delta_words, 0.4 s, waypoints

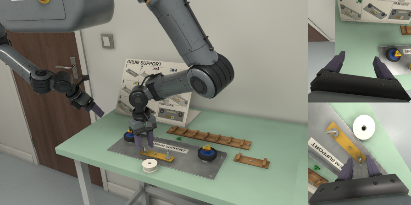R -79 565 906, 0 100 0, -87 0 -50, 40. L -306 488 1099, 38 83 41, 74 0 -68, 85. Base. Camera 608, -3 39 92, 100 8 0

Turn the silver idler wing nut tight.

R down 14 tipaway 0
